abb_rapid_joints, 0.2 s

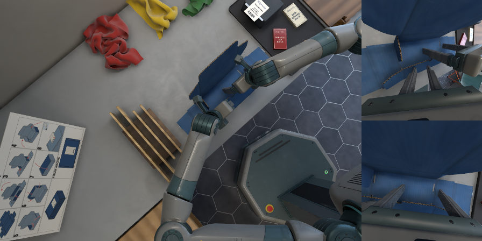R joints 79 2 -92 87 67 -84 74, 607 119 777, 22 4 -98, 20 -98 0, 114. L joints 79 63 -93 116 99 -52 55, 531 222 815, 9 -54 -84, 13 -82 55, 33. Torso joints 620. Base. Camera 492 464 1858, 9 -6 -99, -52 -85 0
T_ROB_R: MoveAbsJ [78.7,2.3,-91.7,86.7,66.7,-83.7,74.2], vmax, fine, tool0;
T_ROB_R: g_MoveTo 114.1;
T_ROB_L: MoveAbsJ [78.8,63.4,-92.9,115.6,98.8,-52.0,54.5], vmax, fine, tool0;
T_ROB_L: g_MoveTo 33.2;
Set_torso [619.8];
Set_base [0.0,0.0,0.0];

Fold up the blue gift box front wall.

T_ROB_R: MoveAbsJ [77.5,1.7,-93.1,85.0,66.2,-82.9,72.5], vmax, fine, tool0;
T_ROB_R: g_MoveTo 114.7;
T_ROB_L: MoveAbsJ [76.9,62.0,-94.0,113.3,97.4,-50.1,53.7], vmax, fine, tool0;
T_ROB_L: g_MoveTo 35.3;
Set_torso [617.7];
Set_base [-0.1,-0.1,0.0];
